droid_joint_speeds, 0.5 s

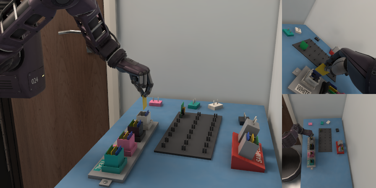R joints 130 19 -128 129 58 -71 126, 469 -38 119, 20 -2 -98, 97 -15 20, 0, tips 13 37 104, 20 44 105, 5 44 105, -8 34 49, -18 33 44. Torso joints 501. Base. Camera 583 -953 400, -13 95 -29, 99 13 -2

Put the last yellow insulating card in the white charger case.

[-0.02, 0.00, -0.01, 0.01, -0.03, -0.01, 0.03, 1.00, 0.000, 0.000, 0.000, 0.000, 0.000, 0.000, 0.000, 0.000, 0.000, -0.002, 0.002, -0.001, -0.001, 0.002, -0.002, 0.000, 0.000, 0.000, 0.000]
